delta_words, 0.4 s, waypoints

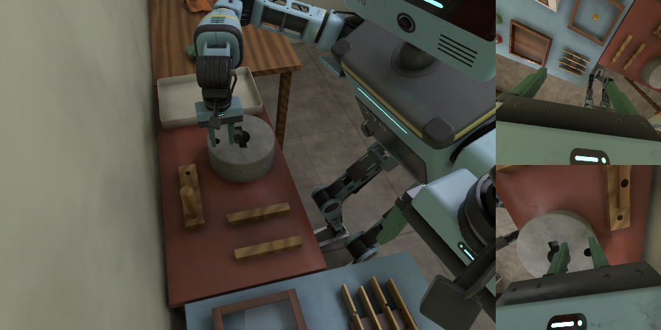R -74 619 567, 1 100 -6, -98 0 -22, 37. L 182 325 98, 0 100 0, -42 0 91, 110. Base. Camera 751, -1 79 61, 100 1 0

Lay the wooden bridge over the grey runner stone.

R left 93 down 38 near 96 tipnear 8 ccw 1 tipright 2 open 12 L right 0
